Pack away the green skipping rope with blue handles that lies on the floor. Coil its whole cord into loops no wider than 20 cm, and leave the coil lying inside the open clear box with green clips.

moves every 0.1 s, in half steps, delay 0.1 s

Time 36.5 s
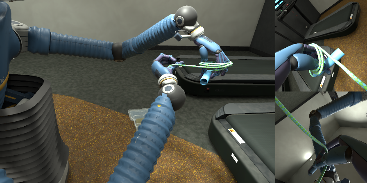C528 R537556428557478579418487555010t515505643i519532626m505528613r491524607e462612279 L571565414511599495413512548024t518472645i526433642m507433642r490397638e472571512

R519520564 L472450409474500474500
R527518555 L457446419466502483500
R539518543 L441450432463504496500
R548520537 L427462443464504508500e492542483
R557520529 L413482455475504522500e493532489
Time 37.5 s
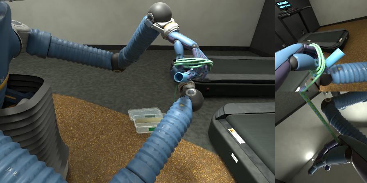C528 R561568444556478580417488555010t515505643i519532626m505528613r491524607e471615304 L535556387496592461411514544023t517472645i526433642m507433642r490397638e471585504

R549520467 L426552555529506518500e482500543
R539518463 L440566562533504507500
R530514460 L456574567534504495500
R523516455 L468578570529502488500
R515516450 L482580574523502482500
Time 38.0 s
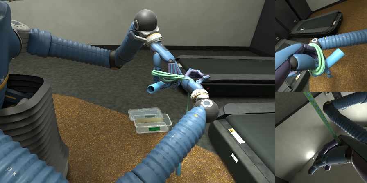C528 R572574435557478579418488556010t515505643i519532626m505528613r491524607e472615305 L519573403488598486412496548023t517472645i526433642m507433642r490396638e466586516

R508516446 L493576578518500476500
R496518439 L508568585510500476500
R486522435 L521560591504500482500e425530583
R471526433 L540548594502500489500e434520572
R456526435 L559536591e451512552
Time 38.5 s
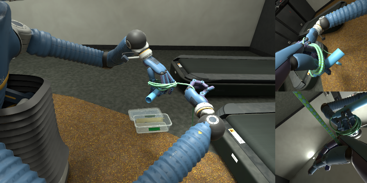C528 R572581420557478579418488556010t515505643i519532626m505528613r491524607e467618296 L522591425505600497413506549023t517472645i526433642m507433642r491396638e450593536

R443530443 L577532577e473508528
R433530456 L590530559
R424528474 L601528535
R424526490 L599526515
R451516500 L564516503
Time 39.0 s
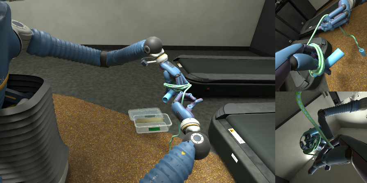C528 R556589409557478579418488556010t515505643i519532626m505528613r491524607e453625282 L544600441505600497413506549023t517472645i526433642m507433642r491396638e445594541

R481504500
hold
R497496501 L498496499
hold
hold
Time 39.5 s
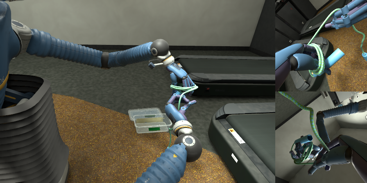C528 R552591409557478579418488556010t515505643i519532626m505528613r491524607e449627279 L550602441506600497413507549023t517472645i526433642m507433642r491397638e448594538

R498496499 L497494501
hold
hold
R484502507 L521504489
R470508514 L542512482498500499500
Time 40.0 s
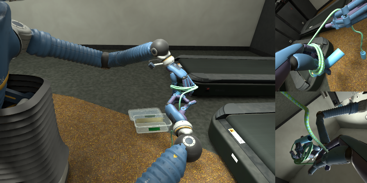C528 R551591409557478579418488555010t515505643i519532626m505528613r491524607e449627279 L550602441506600497413507549023t517472645i526433642m507433642r491397638e448594538

R463514514 L551518475
R461512518 L550516472
R453518534 L556518452e538502443
R447524551 L556522429e546502427
R452528565 L546522408499498497500e544508419
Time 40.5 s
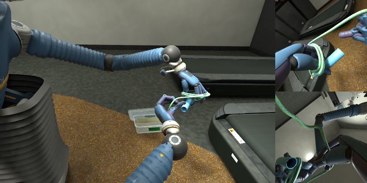C528 R541596415557478579418487555010t515505643i519532626m505528613r491524607e444631279 L564608431506600496413507549023t517472645i526433642m507433642r491397638e455595528

R465528570 L528516399498498492500e534514422
R480524573 L508494397495500482500
R494522570 L492474400488500474500
R507520564 L475458409478500475500
R520520555 L462452417471500479500
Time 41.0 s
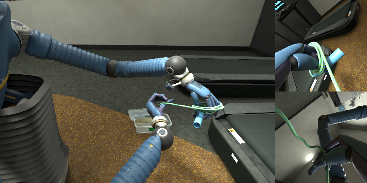C528 R535603433557477579418487555010t515505643i519532626m505528613r491524607e444637289 L569608406519598491414521547024t518472645i526433642m507433642r491397638e463598511

R528518546 L447448427465502488500
R534518540 L433454437465504499500e479544489
R544516532 L420470450470504514500e482536496
R551516525 L410486463478506524500
R554518512 L402504479487506532500
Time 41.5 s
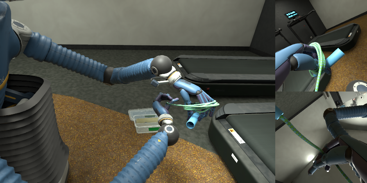C528 R545609444556477579417488555010t515505643i519532626m505528613r491524607e450638302 L553598387519591464415534541024t518472645i526433642m507433642r491397638e459609507

R557518503 L400510494495508535500
R556514493 L399514510503508537500
R553516484 L403520527511508535500e487496532
R546516475 L413530540521506527500e487488539
R542514467 L424544549528506520500e485488543
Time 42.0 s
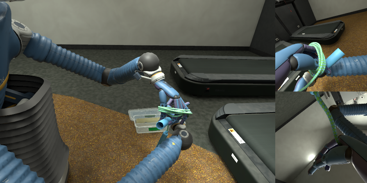C528 R559614442556478579417488555010t515505643i519532626m505528613r491524607e456636310 L526603389490593464411508546024t518472645i526433642m507433642r491397638e454613511

R535512463 L440560559531504507500
R527512460 L452570565533504497500
R519510458 L468572567531502489500
R514510452 L478572569526502481500
R505512447 L493572576519500477500
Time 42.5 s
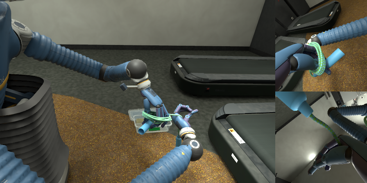C528 R567618432557478579418488556010t515505643i519532626m505528613r491524607e457634308 L513620406490599489412496548023t517472645i526433642m507433642r491397638e448611524

R495514440 L507566582511500474500
R481514432 L526552587506500480500e436504568
R466514429 L544538589500500488500e450492561
R446516431 L564526578499500494500
R428518438 L581522563
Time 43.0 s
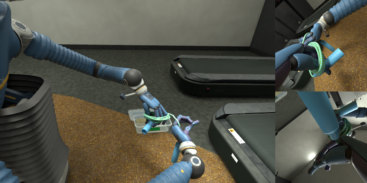C528 R562623415557478579418488556010t515505643i519532626m505528613r491524607e450636297 L520635427506600496413507548023t518472645i526433642m507433642r491396638e433613540

R412518456 L596518534
R400518480 L603516508
R397518511 L596516478e553500441
R401516534 L587514455e560500431
R417512564 L569510428
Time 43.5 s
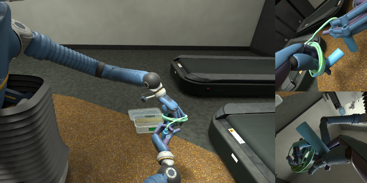C528 R539628410557478579418488556010t515505643i519532626m505528613r491524607e433642282 L545641431506600496413507549024t518472645i526433642m507433642r491397638e438611536

R436512576 L550504420
R463504555r499501499 L521472447
R481500523t498502500r499501498 L498438480
Rt497507501i500500501r499501496 L488412500500496500500
Rt496511501 L483402501e520462506
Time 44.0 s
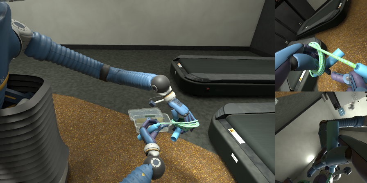C528 R529631422556478580417487555015t516500643i519532626m505527613r491525607e428647286 L552635418508600496414509549023t517472645i526433642m507433642r493398638e449611523

Rt496514501i500500501r500500496 L478398501
R494500501t497516501r501499497 L472396499
L459404498
R491504499 L447410498
Rt503496500i500498498r500496501 L431422497e504478517
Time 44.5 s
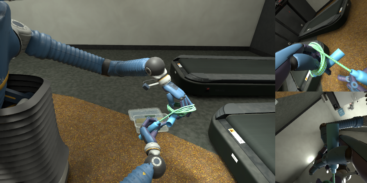C528 R528630422556479581417487554006t513509644i519534628m505528613r491526605e429646285 L543614417509600497413509549024t517472645i526434642m507434642r493398638e452603526

R498498499t505487499i500496496r500498503 L421446495
Rt506483498i499495494r500500502 L443472497
Rt501495499i500498498r500501500
Rt498504500i500501502 L494494501
Rt497508501i500502503
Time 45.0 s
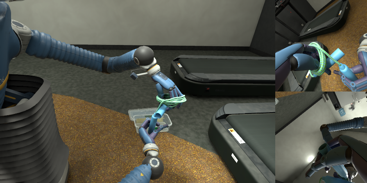C528 R528631422557478579418487555017t518497642i519530624m504527612r491524607e428647286 L531605417507600496413508548024t518472645i526433642m507434642r491397638e451600530

Ri500502502
L496494500
Rt499501500 L482490498
Rt499501500 L466484498
L471486498
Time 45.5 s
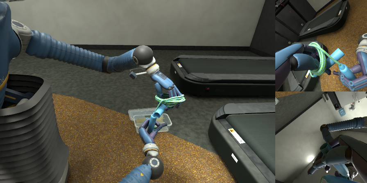C528 R528631422557478579418487555011t515503643i519533627m505526612r491524607e428647286 L529604416507600496413508548024t518472645i526433642m507434642r491397638e451599530

hold
hold
hold
hold
L497494501
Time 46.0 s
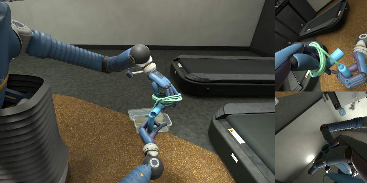C528 R528631422557478579418487555011t515504643i519533627m505526612r491524607e428647286 L526603416507600496413508548024t518472645i526433642m507434642r491397638e451600531

Rt500509501i501518510m501515515r499514515
Rt500506500i502536514m501543529r498547530
Rt500501500i502536511m501539524r499548526
Rt500492499i503528505m501531510r500535512
Rt500488498i503519502m500516503r500514503
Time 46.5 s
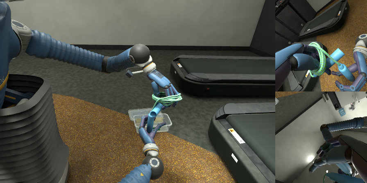C528 R528631422557478579418487555044t515509644i521569640m506566639r490570636e428647286 L526602416507600496413508548024t518472645i526433642m507434642r491397638e451599531

Rt500488498i502515501m500516503r500513501
Rt500489498i501512500m500517502r500514500
Rt500489500i500511500m500515500r500514500
Rt500490500i500511500m500513500r500513500
Rt500490500i500511500m500511500r500512500
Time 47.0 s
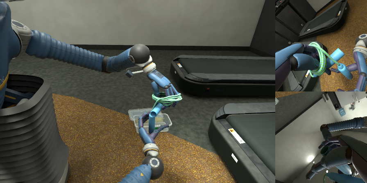C528 R528631422557478579418487555086t515491642i523593642m506592642r490592638e428647286 L526602416507600496413508548024t518472645i526433642m507434642r491397638e451599531

Rt500489498i500510500m500511500r500511500
R497498498i500510500m500511500r500511500 L499496502
R486502484t500489497i500509500m500510500r500510500 L502496508
R475506465i500506500 L506496520
R461510445 L510496537
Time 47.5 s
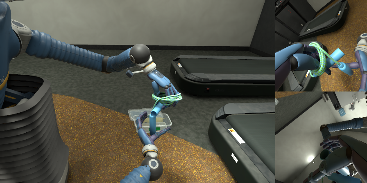C528 R526632420557478579418487556116t515476640i523609642m506609642r490610638e426647285 L527603417507600496413508548024t518472645i526433642m507434642r491397638e451599531

R453512435 L515496552500496500500
R454514438 L520496567500484500500
R460512447 L523498576498474499500e471496536
R471508460 L524506586499466497500e467498538
R479506473 L526512594499462497500e465504537
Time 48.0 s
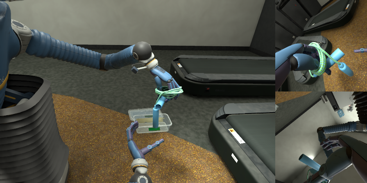C528 R516636405557478579418488556116t515473639i523611642m506611642r490612638e414646272 L532603433507600497407508536024t518472645i526433642m507434642r491397638e445598539

R487502487 L525524596499460497500e463512533
L523532592499460497500e463514529
L519540590501460498500e462516523
L519546587501460498500e464518520
R500498500 L516550583501460498500e467522515
